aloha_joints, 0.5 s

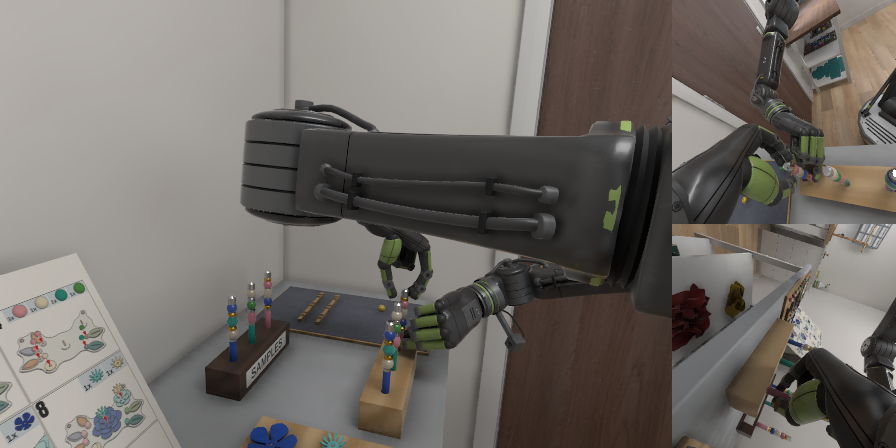R joints 69 -4 -96 41 -18 49 3, 534 217 69, 46 81 -37, -87 50 1, 1, tips 16 35 124, 17 55 126, 7 45 62, -10 43 56, -22 41 51. L joints 92 45 -97 71 127 -70 -70, 541 219 153, 0 1 -100, -2 100 1, 20, tips 15 -30 124, 24 -65 125, 7 -65 125, -10 -41 62, -21 -39 58. Torso joints 473. Base. Camera -65 479 404, 95 -22 -21, -22 -97 3
[1.606, 0.780, -1.696, 1.236, 2.219, -1.227, -1.230, 0.21, 0.015, -0.030, 0.124, 0.024, -0.065, 0.125, 0.007, -0.065, 0.125, -0.010, -0.041, 0.062, -0.021, -0.039, 0.058, 1.202, -0.062, -1.674, 0.715, -0.309, 0.860, 0.060, 0.01, 0.016, 0.035, 0.124, 0.017, 0.055, 0.126, 0.007, 0.045, 0.062, -0.010, 0.043, 0.056, -0.022, 0.041, 0.051, 0.473, 0.000, 0.000, 0.000]

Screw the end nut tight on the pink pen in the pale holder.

[1.845, 0.936, -2.016, 1.679, 1.755, -0.693, -0.081, 0.20, 0.015, -0.030, 0.124, 0.023, -0.064, 0.125, 0.006, -0.064, 0.126, -0.010, -0.040, 0.066, -0.021, -0.039, 0.059, 1.203, -0.061, -1.676, 0.713, -0.306, 0.862, 0.060, 0.00, 0.018, 0.050, 0.119, 0.019, 0.039, 0.119, 0.007, 0.045, 0.062, -0.010, 0.043, 0.056, -0.021, 0.041, 0.051, 0.472, 0.000, 0.000, 0.000]
